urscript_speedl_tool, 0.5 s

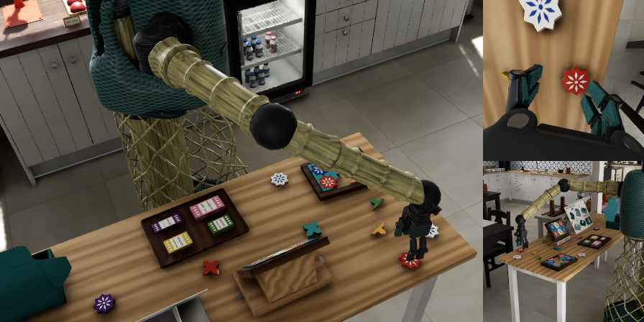R 441 1295 923, 0 100 2, 18 2 -98, 80. Base. Camera 2134, -4 70 71, 100 6 0

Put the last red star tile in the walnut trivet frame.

speedl(in_tool([0.006, 0.048, 0.003, -0.01, 0.00, 0.01]), a=5)
rq_move(73)
set_base([0.000, 0.000, 0.000])
